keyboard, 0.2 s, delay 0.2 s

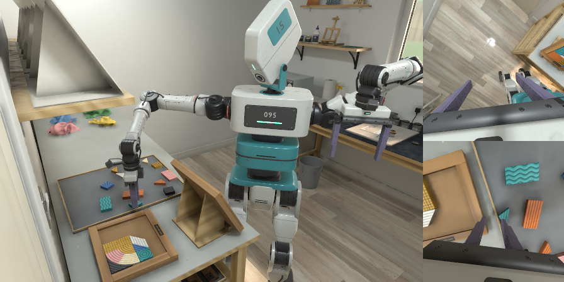R -322 744 1014, 0 100 -1, -13 1 99, 44. L 475 422 837, 0 100 0, -98 0 19, 128. Base. Camera 804, 0 41 91, 100 -1 0

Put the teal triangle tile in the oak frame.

R> a2 f5 w5
